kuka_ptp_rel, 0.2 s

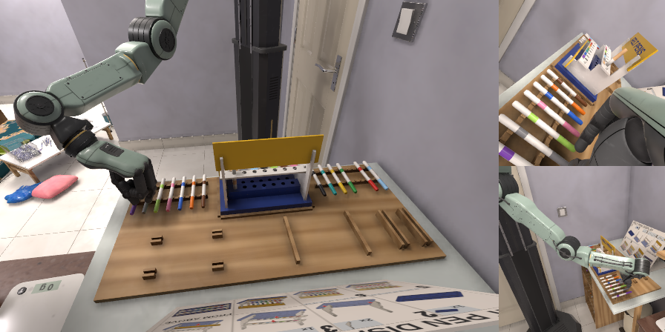R joints -34 39 45 39 -96 -122, 483 422 69, 3 18 -98, -89 46 6, 3, tips 19 40 148, 21 72 150, 7 53 89, -13 48 80. Torso joints 788. Base. Camera 453 913 489, -39 -68 -62, -86 51 -1

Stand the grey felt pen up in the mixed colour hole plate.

PTP_REL {A1 0.08, A2 0.27, A3 -1.45, A4 -0.07, A5 0.87, A6 -0.82}
GRIP(2.4)
